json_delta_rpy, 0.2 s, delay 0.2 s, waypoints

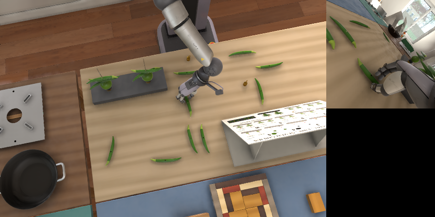R 608 -176 18, 8 -4 -100, 17 -98 5, 18, tips 13 24 105, 20 56 105, 5 54 105, -8 34 56. Base. Camera 984 -310 1109, -31 3 -95, 19 98 -3

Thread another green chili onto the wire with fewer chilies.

{"arm": {"position": {"x": -0.2, "y": 0.2, "z": -6.8}, "rotation": {"roll": 0.0, "pitch": 0.4, "yaw": 0.0}, "grip": 0.06, "thumb": {"thumb_x": 0.0, "thumb_y": 7.1, "thumb_z": 0.0}, "index": {"index_x": 0.0, "index_y": -6.4, "index_z": 0.0}, "middle": {"middle_x": 0.0, "middle_y": -8.0, "middle_z": 0.1}, "ring": {"ring_x": 0.0, "ring_y": 0.0, "ring_z": 0.1}}, "base": {"forward": -0.1, "left": 0.5, "turn_left": 0.0}}
